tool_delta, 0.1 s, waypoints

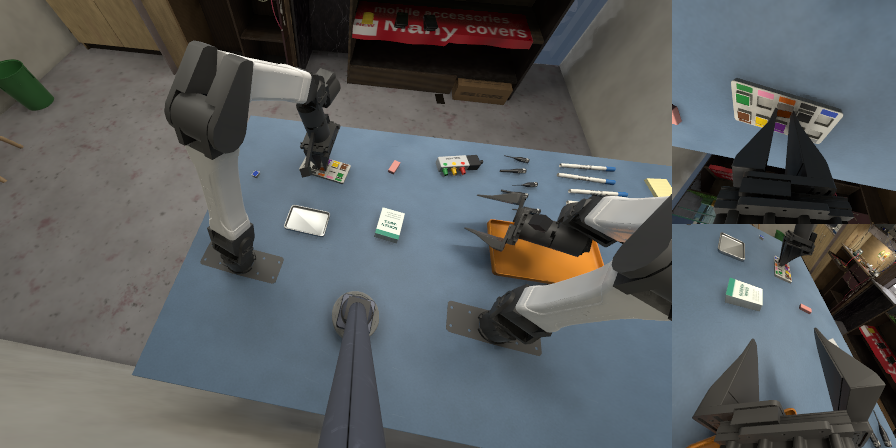R 315 516 299, -76 35 56, 26 -62 74, 75. L -40 601 501, 19 98 10, -93 15 32, 18. Camera 1426, 0 88 47, 100 0 0

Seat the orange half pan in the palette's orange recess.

R500500500 L501499501496495502499
